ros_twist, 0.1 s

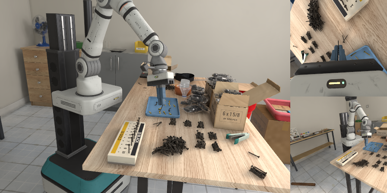R 601 -117 96, 27 -25 -93, -94 13 -31, 2. Base. Camera 969 -876 412, -48 81 -33, 85 52 4

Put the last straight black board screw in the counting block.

twist: {linear: {x: 0.015, y: -0.204, z: 0.011}, angular: {x: 0.54, y: -0.18, z: -0.39}}
gripper: {position: 0.000}
cmd_vel: {linear: {x: 0.000, y: 0.000}, angular: {z: 0.00}}
